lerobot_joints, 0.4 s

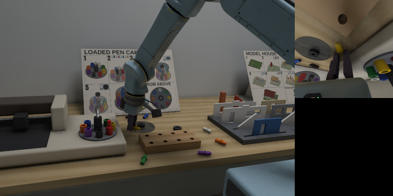R joints -45 47 -6 97 3 33 -26, 485 378 40, 9 10 -99, -76 65 0, 10. Torso joints 514. Camera -221 527 358, 92 -27 -29, -27 -96 4
{"j1.pos": -45.1, "j2.pos": 47.5, "j3.pos": -5.7, "j4.pos": 97.3, "j5.pos": 2.9, "j6.pos": 32.8, "j7.pos": -26.0, "grip.pos": 14, "t1.pos": 513.6}

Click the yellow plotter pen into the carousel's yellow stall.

{"j1.pos": -28.3, "j2.pos": 42.7, "j3.pos": 6.3, "j4.pos": 105.1, "j5.pos": -5.9, "j6.pos": 31.6, "j7.pos": -52.9, "grip.pos": 0, "t1.pos": 513.5}
